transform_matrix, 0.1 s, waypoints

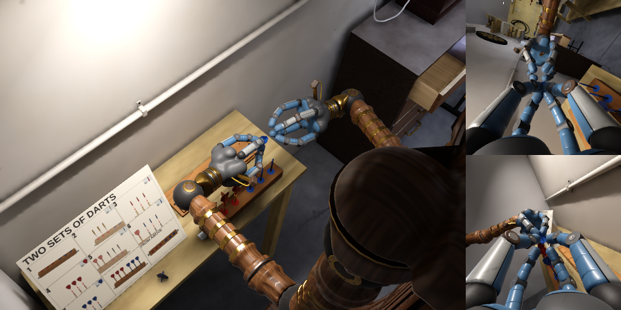R 531 -144 257, 27 96 7, 33 -3 -94, 24, tips 0 -21 179, 22 0 179, 0 22 179, -22 0 179. L 537 -63 257, 3 -98 -18, -93 4 -37, 4, tips 0 12 178, 12 0 178, 0 -12 178, -12 0 178. Base. Camera 46 575 1431, 37 -40 -84, -70 -71 3
right matrix: 0.901 0.335 0.275 0.531 -0.281 -0.031 0.959 -0.144 0.330 -0.942 0.066 0.257; gripper: 0.024; thumb: 0.000 -0.021 0.179; index: 0.022 0.000 0.179; middle: 0.000 0.022 0.179; ring: -0.022 0.000 0.179
left matrix: -0.366 -0.930 0.030 0.537 -0.174 0.037 -0.984 -0.063 0.914 -0.366 -0.175 0.257; gripper: 0.004; thumb: 0.000 0.012 0.178; index: 0.012 0.000 0.178; middle: 0.000 -0.012 0.178; ring: -0.012 0.000 0.178
base: 0.000 0.000 0.000

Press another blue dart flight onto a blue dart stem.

right matrix: 0.768 0.481 0.422 0.475 -0.374 -0.199 0.906 -0.190 0.520 -0.854 0.027 0.188; middle: 0.000 0.021 0.179
left matrix: -0.515 -0.857 0.016 0.527 -0.595 0.344 -0.726 -0.048 0.617 -0.383 -0.687 0.224; gripper: 0.000; thumb: 0.000 0.003 0.173; index: -0.003 0.000 0.170; middle: 0.000 0.002 0.170; ring: 0.001 0.000 0.171
